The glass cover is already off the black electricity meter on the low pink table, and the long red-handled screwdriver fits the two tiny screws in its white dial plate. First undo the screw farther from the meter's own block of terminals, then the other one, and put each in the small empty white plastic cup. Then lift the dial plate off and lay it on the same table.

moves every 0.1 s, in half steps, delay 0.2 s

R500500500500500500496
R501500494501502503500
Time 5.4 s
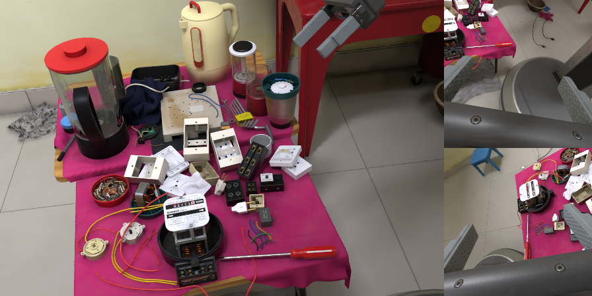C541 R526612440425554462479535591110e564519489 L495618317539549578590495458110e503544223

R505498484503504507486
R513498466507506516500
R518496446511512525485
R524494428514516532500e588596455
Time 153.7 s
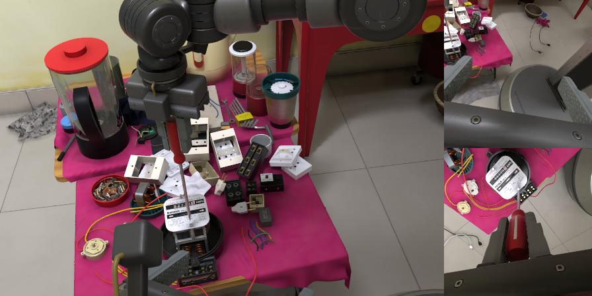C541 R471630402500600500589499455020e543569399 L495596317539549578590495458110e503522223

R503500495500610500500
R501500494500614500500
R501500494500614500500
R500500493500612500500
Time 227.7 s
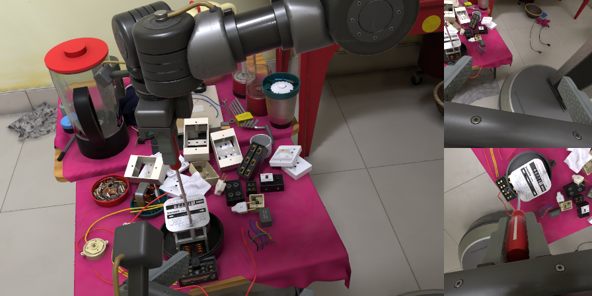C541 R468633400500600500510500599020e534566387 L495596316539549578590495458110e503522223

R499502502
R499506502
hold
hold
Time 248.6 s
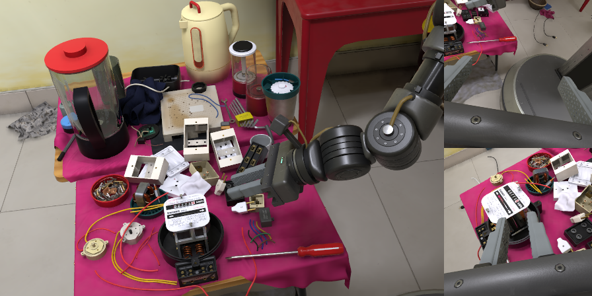C541 R486665412416552518521500598024e585592429 L495625316539549578590495458110e503551223

R428506522494500471500
R453502516496500479500
R477500507497500489500
R491500504
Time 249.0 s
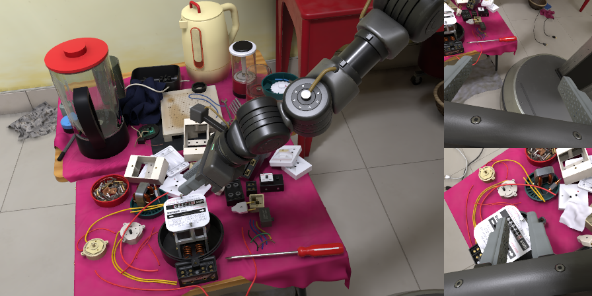C541 R466666418433573515521500598024e566591436 L495625316539549578590495458110e503551223

hold
hold
hold
R501510498
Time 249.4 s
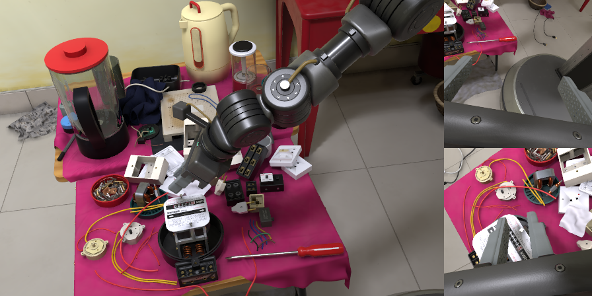C541 R463667419437576514521500598024e562591437 L495625316539549578590495458110e503551223

R501518498
R498524499
R500524500
R500522500
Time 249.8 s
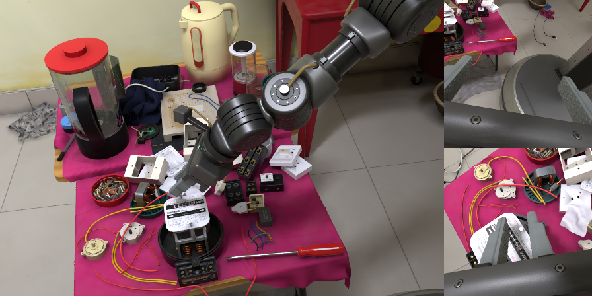C541 R463669419437576514521500598024e562591436 L495625316539549578590495458110e503551223

R500518500
R500512500
hold
R500502500
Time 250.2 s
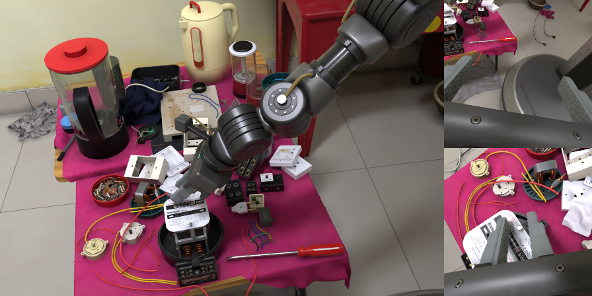C541 R462674418437576514521500598024e560592434 L495625316539549578590495458110e503551223

R500500500498500499476
hold
hold
hold
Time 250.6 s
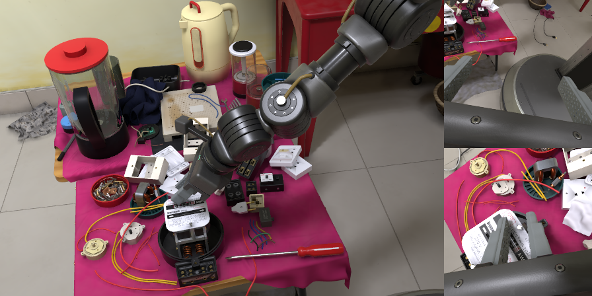C541 R462674419437577514522500598015e560592434 L495625316539549578590495458110e503551223

hold
R500498500
R500494500
R500490500e507502497
R502488501
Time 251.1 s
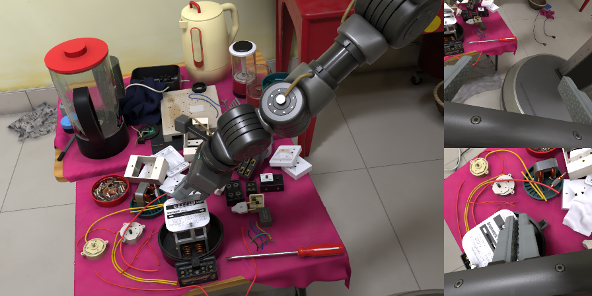C541 R462674419437577513521500598005e560592434 L495625316539549578590495458110e503551223

R501486498
R500488500
R500494500
hold
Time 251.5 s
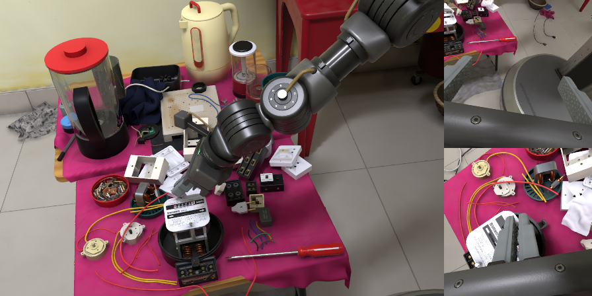C541 R463671418437577513521500598005e561592434 L495625316539549578590495458110e503551223

hold
R503488507
R510478515500502500500
R523478532498510496500
R537484550492520490500
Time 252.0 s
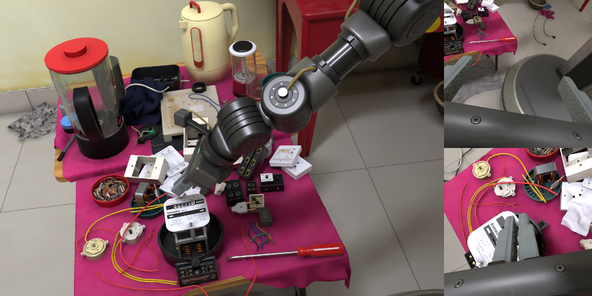C541 R463670419437577514521500598005e562592435 L495625316539549578590495458110e503551223

R554496574486534485500
R568512592482546480500e541490513
R576518599481552477500e539496500
R578518600479554476500e531500495
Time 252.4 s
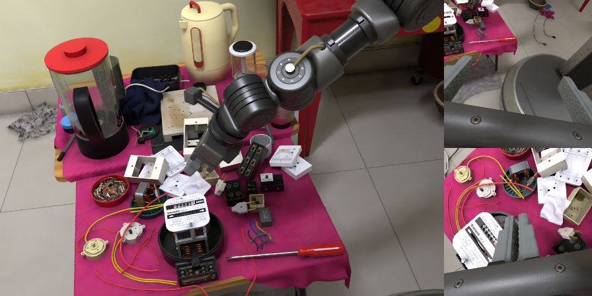C541 R471667430445582518536504593005e568589441 L495625316539549578590495458110e503551223

R581518602479554476500e521504489
R579518601479552476500e505508484
R579520598479552476500e486508485
R573520593479552476500e470508491
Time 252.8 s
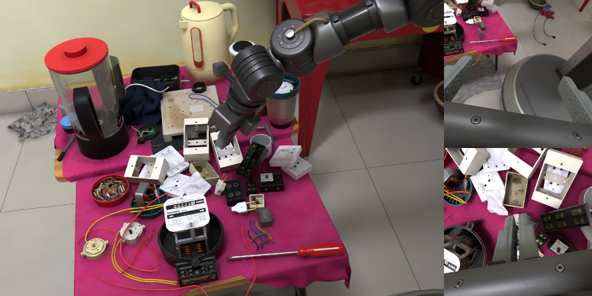C541 R487670452468592522570508571005e575588440 L495625316539549578590495458110e503552223

R562528575485542479500
R544536555489530484500
R522534529493518491500
R505528510
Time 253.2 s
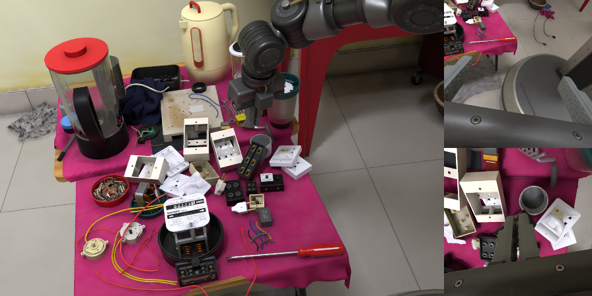C541 R503676471491598515591502541005e571590439 L496625316539549578590495458110e503552223

R502516501
hold
hold
hold
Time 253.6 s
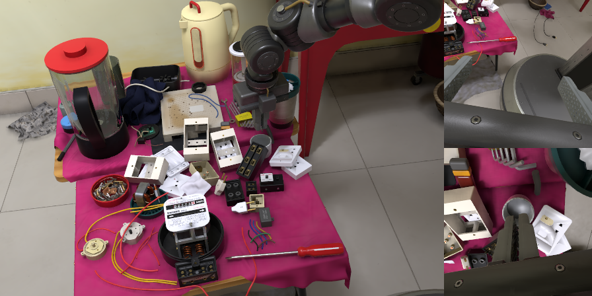C541 R506682475496599513594500533005e566589440 L495625316539549578590495458110e503552223

R498510499
R498522499
R500532500
R500538500
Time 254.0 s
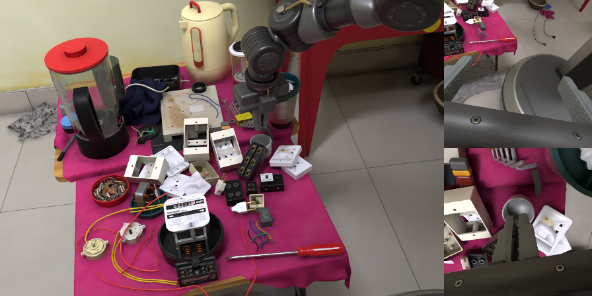C541 R506683475496599513594500533005e566589440 L495625316539549578590495458110e503552223

R500542500
R500540500
R500534500
R500524500500500500510
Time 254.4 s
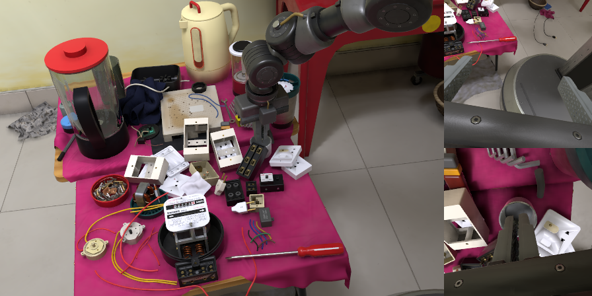C541 R506691475496599513594500533005e561589440 L495625316539549578590495458110e503552223

R500512500500500500508
hold
hold
hold
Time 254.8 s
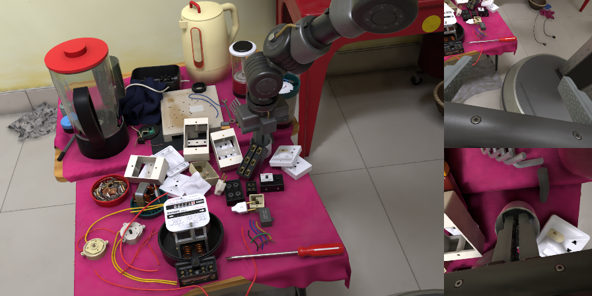C541 R506696475496599513594500533011e556589440 L495625316539549578590495458110e503552223

hold
hold
hold
hold
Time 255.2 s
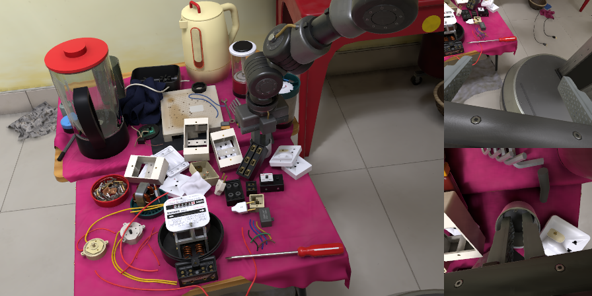C541 R506696475496599513594500533013e556589440 L495625316539549578590495458110e503552223

hold
hold
R502498501
R502488501
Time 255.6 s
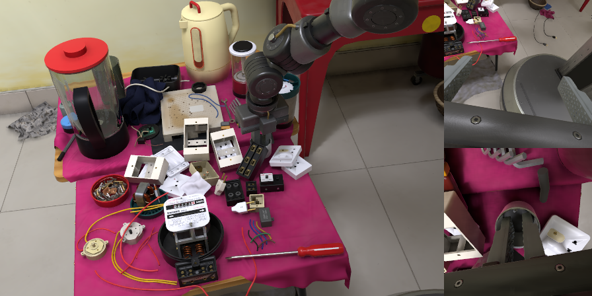C541 R506696475496599513594500533013e556589440 L495625316539549578590495458110e503552223

R500474500
R498454499e537502497
R499440497
R494436487501494503500
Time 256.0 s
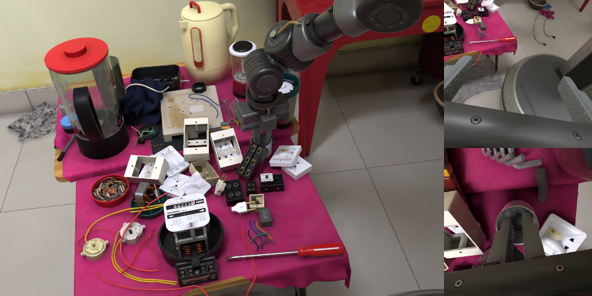C541 R506693475496599513594500533013e559589441 L495625316539549578590495458110e503552223

R482440471504488505500
R467448443507478509500
R454454417509468512500e539506477
R446458400511460516500e538504483
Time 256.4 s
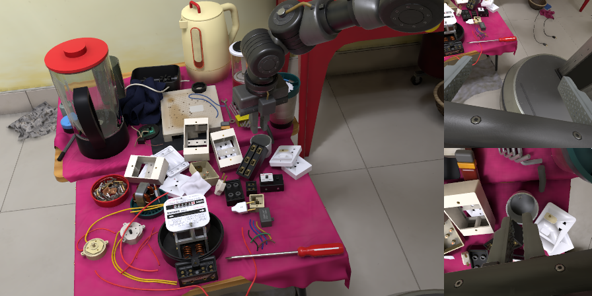C541 R504680472493599515593501537013e569590439 L495625316539549578590495458110e503551223

R442466391512454519503e529496499
R440476390514450520500e517490515
R442486386514448523505e502490520
R442490386516448524500e487494518
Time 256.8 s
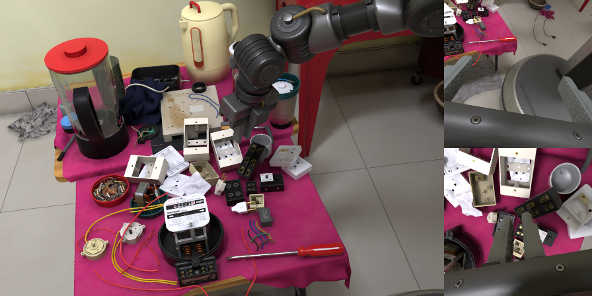C541 R493671452478596519578506562013e576590437 L496625316539549578590495458110e503552223

R443492384516446524500e474500508
R445492385516444524500e465506496
R446492388517446522504e462510486
R451492399514452520500e462512482
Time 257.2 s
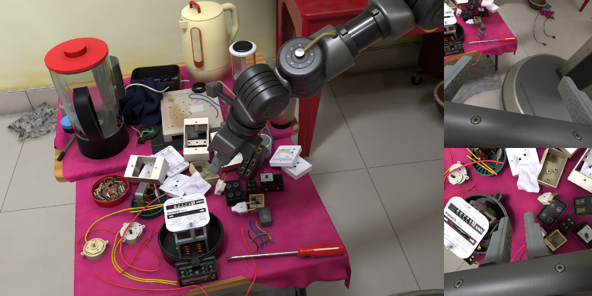C541 R481669427455588516547508588018e573589440 L495625316539549578590495458110e503552223

R459494413510460518500
R473496440509472512500
R484498465505482508500
R491498483
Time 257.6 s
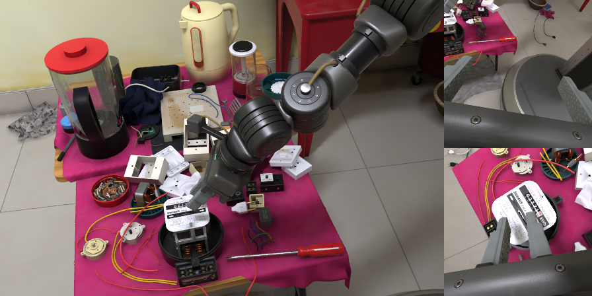C541 R471667405439579506512502599022e565591436 L495625316539549578590495458110e503551223

hold
R501500498500500500500
hold
hold
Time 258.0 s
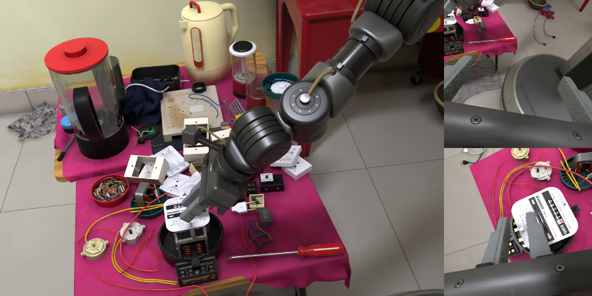C541 R468667400436577503504500600022e563592435 L495625316539549578590495458110e503551223

R500508500
R499518502
R497524501
R500526500
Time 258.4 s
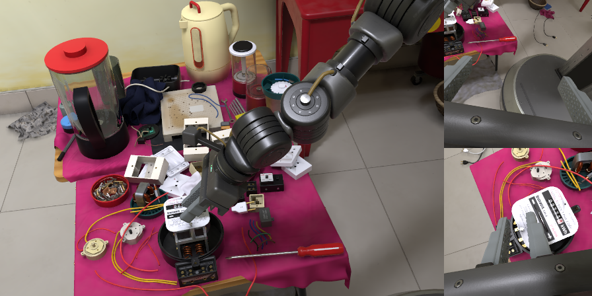C541 R468667400436577503504500600022e563592435 L495625316539549578590495458110e503551223

R500522500
R500516500
R500510500
R500506500
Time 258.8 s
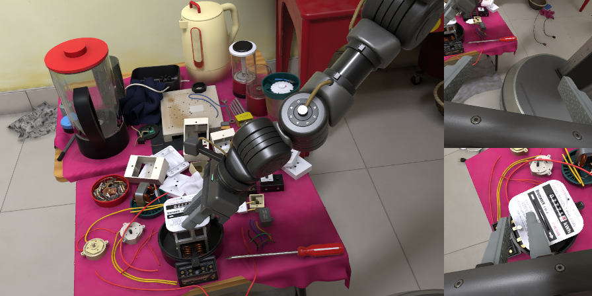C541 R468673400436577503504500600022e562593433 L495625316539549578590495458110e503551223

hold
hold
R500500500500500500478
hold
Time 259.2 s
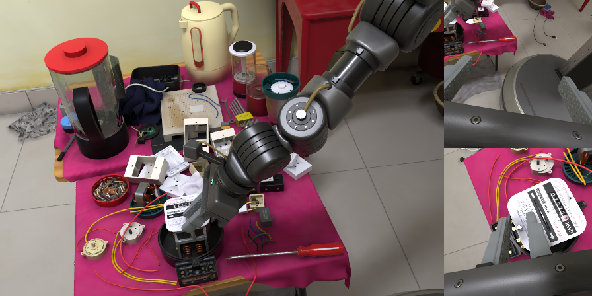C541 R468674400436577503504500600022e561593432 L495625316539549578590495458110e503551223

hold
hold
hold
R502498501
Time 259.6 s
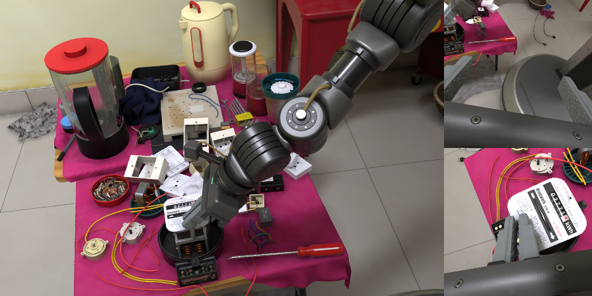C541 R468674400436577503504500600005e561593432 L495625316539549578590495458110e503551223

R502494501
R500490500
R500488500
R500486500
R500488500
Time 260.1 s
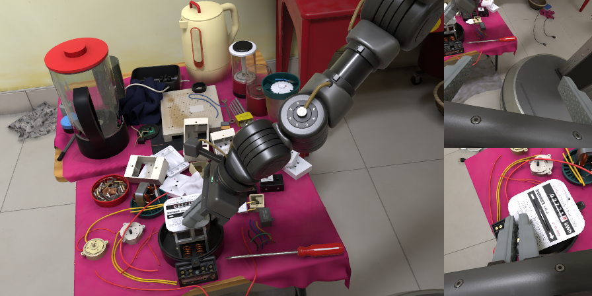C541 R468673400436577503504500600005e562593432 L495625316539549578590495458110e503551223

hold
R500498500
hold
hold
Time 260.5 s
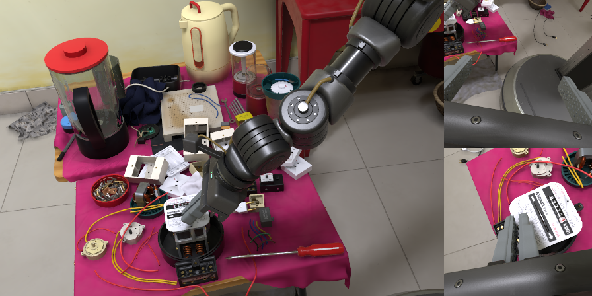C541 R468671400436577503504500600005e562593433 L495625316539549578590495458110e503551223

R503490507
R507480516
R516476535498508496500
R527480556495518492500e532486528
R538494581489532487500
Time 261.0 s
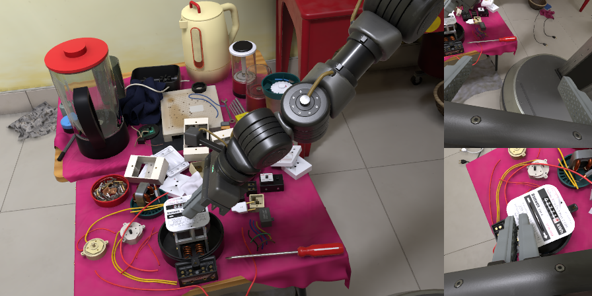C541 R469668403436577503505500600005e563592436 L495625316539549578590495458110e503551223

R548508599485544482500
R555516610485550479500
R558518614485552479500e536488514
R558516614486554477500e531492502
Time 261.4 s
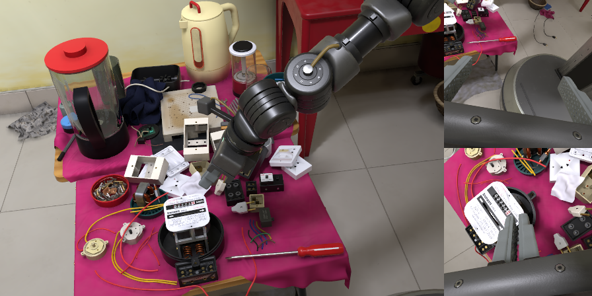C541 R478667421447584512531507595005e570588442 L495625316539549578590495458110e503552223

R560514613486554477500e521498496
R557514611484552476500e509502493
R559516612484552476500e495506492
R558516609485554479500e478506494
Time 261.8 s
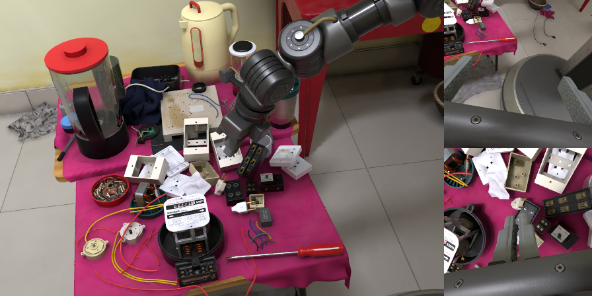C541 R491671446467593519566508574005e577586444 L495625316539549578590495458110e503551223

R555518603485550479500e465504500
R545524585488542481500
R532534559492530486500
R517534534495516492500
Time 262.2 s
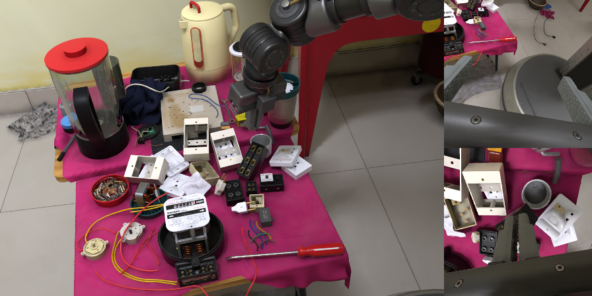C541 R503675469489598515590503543005e573587443 L496625316539549578590495458110e503551223

R504528512
hold
R500504500
hold
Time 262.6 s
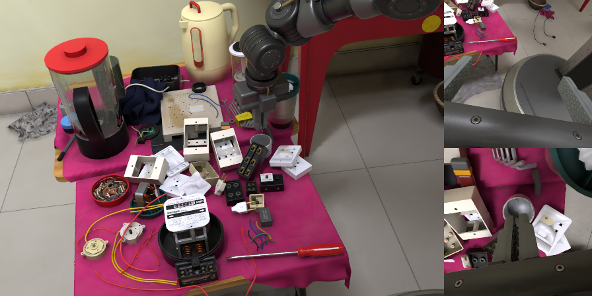C541 R506682475495599513594500533005e566587445 L495625316539549578590495458110e503551223

hold
R500510500
R500520500
R498530499
R498540499
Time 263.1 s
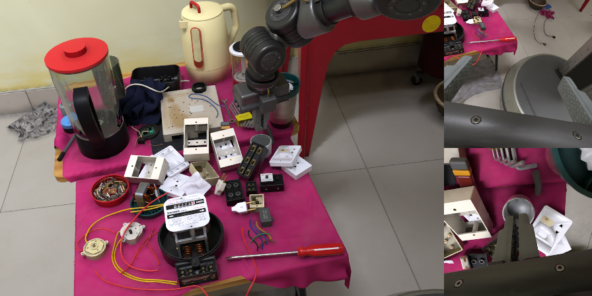C541 R506683475495599513594500534005e566587445 L495625316539549578590495458110e503551223

R500542500
R500540500
R501534498
R501526498500500500510
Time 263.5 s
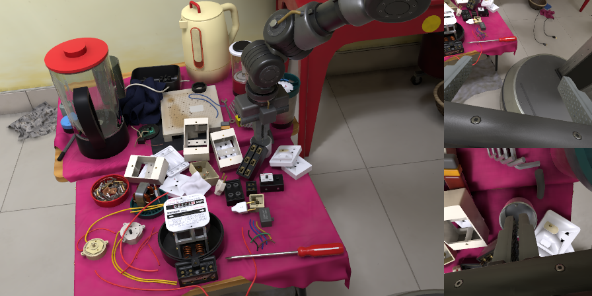C541 R506691475495599513594500534005e561587444 L495625316539549578590495458110e503551223

R500512500500502500508
hold
R500500500
hold
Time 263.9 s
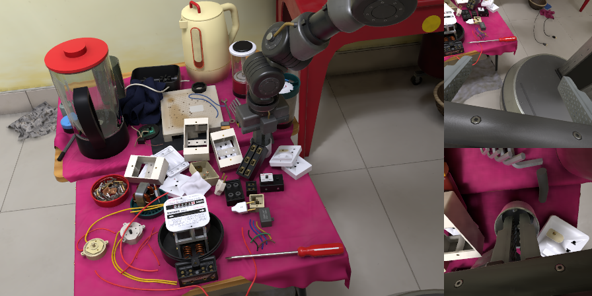C541 R506696475495599513594500533013e556588443 L495625316539549578590495458110e503551223

hold
hold
hold
hold
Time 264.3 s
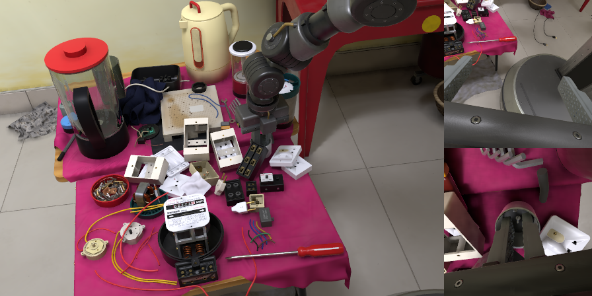C541 R506696475495599513594500533013e556588443 L495625316539549578590495458110e503551223

hold
R500486500
R500472500
R500452500e542500504
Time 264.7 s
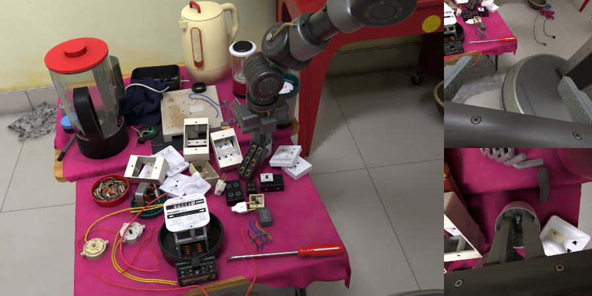C541 R506696475495599513594500533013e556588443 L495625316539549578590495458110e503551223

R499438497500498500500
R493434484503494502500
R482436468506486506500
R464442439507474511500
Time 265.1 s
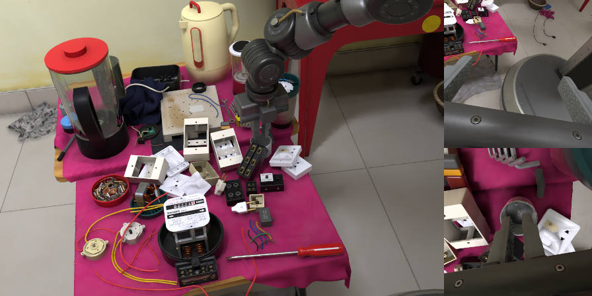C541 R506687474495599513594500533013e564587444 L496625316539549578590495458110e503552223

R450448416511462516513e539502489
R442458402514452520500e534498497
R441470400514446520528e522490511
R447482405513442522500e509486520
